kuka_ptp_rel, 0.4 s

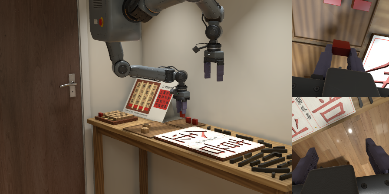R joints -32 107 16 130 -68 0 137, 325 -399 382, 0 0 -100, 0 -100 0, 94. L joints 8 1 -11 77 -25 -85 49, 457 147 98, 0 0 -100, 24 -97 0, 32. Torso joints 717. Base. Camera -797 -2146 692, 40 90 -19, 91 -41 -2

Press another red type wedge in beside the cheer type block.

R: PTP_REL {A1 0.00, A2 0.05, A3 0.04, A4 -0.10, A5 0.02, A6 0.04, A7 -0.06}
L: PTP_REL {A1 -12.71, A2 0.86, A3 10.34, A4 14.10, A5 -5.13, A6 -1.62, A7 -4.82}
L: GRIP(0.3)
